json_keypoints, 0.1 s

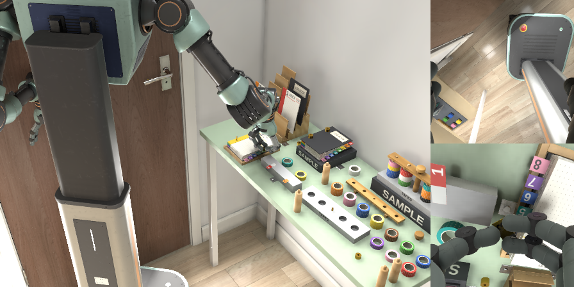R 324 -477 53, 11 -2 -99, 51 86 4, 1, tips 0 -11 129, 12 8 131, -12 6 130. L 139 242 139, -1 1 -100, -2 -100 -1, 126, tips 0 75 145, 12 -74 147, -12 -74 147. Base. Camera -1242 -590 1206, 80 15 -58, 17 -98 -2
{"right": {"points": [311.2, -474.7, 172.6, 318.7, -486.4, 52.9, 329.4, -468.4, 53.7], "thumb": [0.0, -10.6, 129.1], "index": [11.5, 8.4, 130.9], "middle": [-11.5, 6.5, 129.7]}, "left": {"points": [140.1, 240.5, 258.7, 137.8, 168.8, 137.9, 141.0, 314.8, 139.4], "thumb": [0.0, 75.1, 145.4], "index": [11.5, -74.1, 146.5], "middle": [-11.5, -74.1, 146.5]}, "base": [0.0, 0.0, 0.000]}

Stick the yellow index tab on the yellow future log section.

{"right": {"points": [325.3, -478.7, 175.4, 335.6, -487.7, 55.7, 341.1, -468.3, 56.5], "thumb": [0.0, -8.1, 127.6], "index": [11.5, 5.1, 129.3], "middle": [-11.5, 5.5, 129.7]}, "left": {"points": [139.9, 240.6, 258.7, 137.6, 168.7, 138.0, 140.7, 314.8, 139.4]}, "base": [0.0, 0.1, 0.000]}
